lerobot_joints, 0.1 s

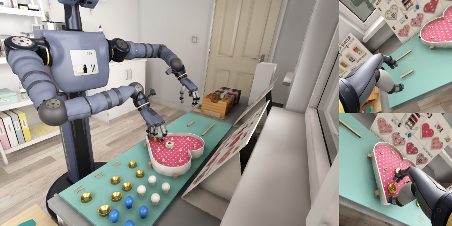R joints 60 6 -80 94 25 -88 74, 509 96 62, 0 0 -100, 99 13 0, 52, tips 15 12 125, 24 79 126, 6 79 126, -10 41 59, -21 40 54. L joints 45 88 -54 123 55 -58 53, 465 394 142, 0 0 -100, -99 -14 0, 56, tips 15 -11 124, 24 -82 126, 6 -82 125, -10 -40 66, -22 -39 59. Torso joints 647. Base. Camera 1021 -438 489, -59 71 -39, 76 65 6
{"right_j1.pos": 60.0, "right_j2.pos": 5.7, "right_j3.pos": -80.2, "right_j4.pos": 94.3, "right_j5.pos": 24.8, "right_j6.pos": -87.9, "right_j7.pos": 74.5, "right_grip.pos": 54, "right_thumb_x.pos": 14.6, "right_thumb_y.pos": 12.4, "right_thumb_z.pos": 124.7, "right_index_x.pos": 23.6, "right_index_y.pos": 78.9, "right_index_z.pos": 125.7, "right_middle_x.pos": 6.4, "right_middle_y.pos": 79.3, "right_middle_z.pos": 125.6, "right_ring_x.pos": -9.7, "right_ring_y.pos": 40.9, "right_ring_z.pos": 59.2, "right_little_x.pos": -21.1, "right_little_y.pos": 39.8, "right_little_z.pos": 53.6, "left_j1.pos": 44.8, "left_j2.pos": 88.3, "left_j3.pos": -54.0, "left_j4.pos": 123.4, "left_j5.pos": 55.0, "left_j6.pos": -57.7, "left_j7.pos": 53.2, "left_grip.pos": 58, "left_thumb_x.pos": 15.4, "left_thumb_y.pos": -11.2, "left_thumb_z.pos": 124.3, "left_index_x.pos": 23.6, "left_index_y.pos": -81.9, "left_index_z.pos": 125.6, "left_middle_x.pos": 6.4, "left_middle_y.pos": -82.4, "left_middle_z.pos": 125.4, "left_ring_x.pos": -10.2, "left_ring_y.pos": -40.4, "left_ring_z.pos": 66.0, "left_little_x.pos": -21.6, "left_little_y.pos": -38.6, "left_little_z.pos": 59.2, "t1.pos": 646.9, "forward.pos": 0.0, "left.pos": 0.0, "turn_left.pos": 0.0}

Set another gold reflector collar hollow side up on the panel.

{"right_j1.pos": 61.4, "right_j2.pos": 8.1, "right_j3.pos": -78.9, "right_j4.pos": 97.1, "right_j5.pos": 26.8, "right_j6.pos": -89.1, "right_j7.pos": 73.7, "right_grip.pos": 57, "right_thumb_x.pos": 14.9, "right_thumb_y.pos": 11.8, "right_thumb_z.pos": 124.7, "right_index_x.pos": 23.6, "right_index_y.pos": 80.2, "right_index_z.pos": 125.6, "right_middle_x.pos": 6.3, "right_middle_y.pos": 81.7, "right_middle_z.pos": 125.5, "right_ring_x.pos": -9.8, "right_ring_y.pos": 40.4, "right_ring_z.pos": 63.3, "right_little_x.pos": -20.9, "right_little_y.pos": 39.2, "right_little_z.pos": 57.8, "left_j1.pos": 44.9, "left_j2.pos": 88.2, "left_j3.pos": -54.0, "left_j4.pos": 123.4, "left_j5.pos": 54.9, "left_j6.pos": -57.9, "left_j7.pos": 53.2, "left_grip.pos": 58, "left_thumb_x.pos": 15.5, "left_thumb_y.pos": -11.3, "left_thumb_z.pos": 124.3, "left_index_x.pos": 24.1, "left_index_y.pos": -81.9, "left_index_z.pos": 125.6, "left_middle_x.pos": 6.3, "left_middle_y.pos": -81.8, "left_middle_z.pos": 125.3, "left_ring_x.pos": -10.2, "left_ring_y.pos": -40.6, "left_ring_z.pos": 65.9, "left_little_x.pos": -21.0, "left_little_y.pos": -38.7, "left_little_z.pos": 59.4, "t1.pos": 647.0, "forward.pos": 0.0, "left.pos": 0.0, "turn_left.pos": 0.0}
